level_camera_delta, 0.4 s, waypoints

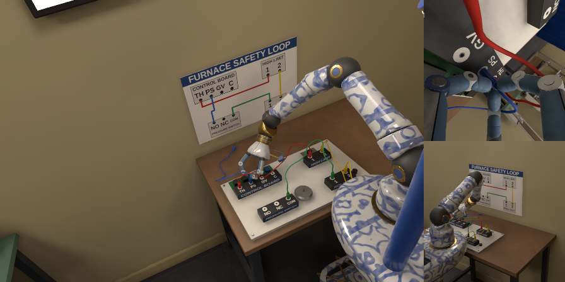R -13 873 791, -47 68 -56, -46 -73 -51, 9, tips 0 -13 132, 11 6 132, -11 6 132. Base. Camera 947, -12 63 77, 98 19 0

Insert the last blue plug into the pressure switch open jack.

R514469534498505498513t500492501i507504500m493504501 B500500500
